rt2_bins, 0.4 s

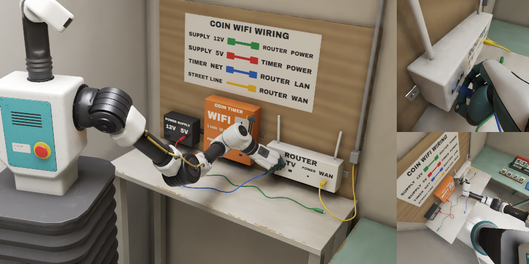R 533 -609 68, 50 -16 -85, -27 -96 2, 3, tips 18 35 106, 18 62 108, 6 45 63, -10 43 56, -22 42 51. Base. Camera -1174 -651 969, 90 17 -41, 20 -98 2

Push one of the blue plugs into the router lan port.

0 128 128 128 128 128 128 255 128 122 134 127 133 133 128 128 128 128 128 128 128 128 128 128 128 128
